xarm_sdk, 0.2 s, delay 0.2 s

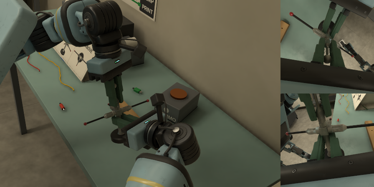R 532 -43 228, -41 87 -28, 90 43 1, 12. L 525 -30 283, 12 -23 -97, -82 -57 3, 13. Base. Camera 326 -667 779, 31 75 -58, 94 -33 8
right.set_servo_cartesian([532.2, -43.4, 228.0, 178.0, -73.6, 117.4])
right.set_gripper_position(95)
left.set_servo_cartesian([525.1, -29.8, 282.5, 178.0, -14.9, -54.5])
left.set_gripper_position(98)
base.move(0.0, 0.0, 0.0)

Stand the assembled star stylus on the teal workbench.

right.set_servo_cartesian([532.2, -43.3, 228.0, 178.0, -73.6, 117.5])
right.set_gripper_position(311)
left.set_servo_cartesian([524.2, -30.0, 282.6, 177.9, -14.9, -54.7])
left.set_gripper_position(2)
base.move(0.1, 0.0, 0.0)
